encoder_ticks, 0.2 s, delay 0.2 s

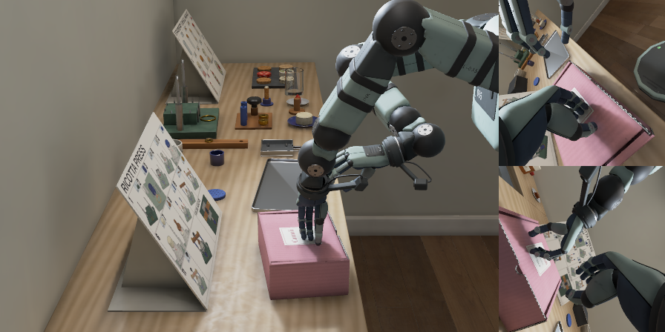R joints 80 14 62 129 -2 111 -87, 413 -3 1017, 57 -21 -79, 81 31 50, 30, tips 12 18 104, 18 61 105, 3 60 105, -10 61 102. L joints 120 3 12 99 -12 -16 -77, 465 94 945, -2 24 -97, -11 97 24, 25, tips 12 -21 104, 18 -59 105, 3 -58 105, -11 -58 103. Torso joints 841. Base. Camera 551 1380 1638, 3 -92 -39, -100 -3 -2
2956,2206,2749,3512,2021,3315,1062,30,12,18,104,18,61,105,3,60,105,-10,61,102,3409,2084,2182,3179,1915,1861,1166,25,12,-21,104,18,-59,105,3,-58,105,-11,-58,103,841,0,0,2048

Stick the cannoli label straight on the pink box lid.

2955,2203,2749,3513,2021,3318,1062,30,13,18,104,18,61,105,3,60,105,-10,61,102,3496,2167,2162,3264,1905,1858,1139,31,13,-18,104,18,-61,105,3,-61,105,-11,-62,103,841,0,0,2048
